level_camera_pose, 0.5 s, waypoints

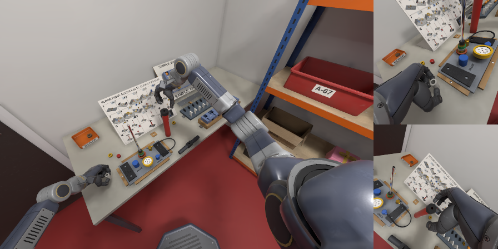R -99 419 519, 0 100 0, -82 0 58, 54, tips 15 12 125, 24 81 125, 6 81 125, -10 40 66, -21 39 60. L -386 694 271, 33 94 7, 20 0 -98, 4, tips 18 -32 106, 18 -60 108, 7 -43 68, -10 -40 60, -21 -40 55. Base. Camera 1498, 0 74 67, 100 0 0
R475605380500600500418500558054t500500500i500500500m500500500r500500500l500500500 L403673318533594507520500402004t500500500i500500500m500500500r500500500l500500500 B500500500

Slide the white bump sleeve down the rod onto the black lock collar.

R468620394500600500418500558054r501500500l501500499 L408643328533594507521500402000t500493496i501509496m500499496r500499497l500499497
